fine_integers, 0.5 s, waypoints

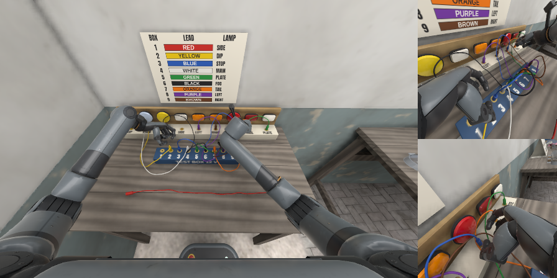R 686 -150 108, 64 30 -71, 26 -95 -17, 11, tips 17 27 108, 26 66 109, 6 44 75, -13 40 67. L 566 189 114, -44 -49 -75, -87 44 21, 12, tips 18 -25 108, 26 -65 109, 6 -44 75, -13 -41 67. Base. Head 0 49. Camera 130 1 631, 66 0 -75, 0 -100 0
68597,-15015,10776,-26756,-2648,-10540,1132,1713,2695,10753,2569,6588,10871,560,4366,7500,-1311,4047,6728,56575,18936,11412,13551,-20250,2328,1245,1763,-2545,10804,2560,-6510,10929,560,-4370,7488,-1313,-4051,6670,0,0,0,0,8495

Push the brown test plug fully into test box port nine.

66097,-16015,12776,-24218,-8989,-8978,1185,1703,2709,10751,2596,6561,10921,560,4412,7508,-1311,4067,6784,51575,23936,17412,18043,-21232,-518,1041,1765,-2788,10804,2570,-6486,10947,560,-4416,7496,-1336,-4048,6681,-5,8,8,19,8501
